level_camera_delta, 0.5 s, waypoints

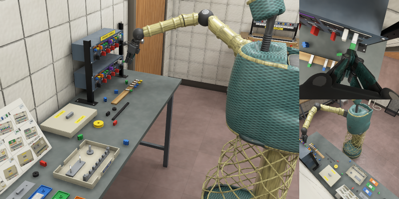R -130 805 2146, -32 94 12, 34 0 94, 0. Base. Camera 1851, 2 46 89, 100 -4 0

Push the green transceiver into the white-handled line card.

R465500513500500500500 B500500500
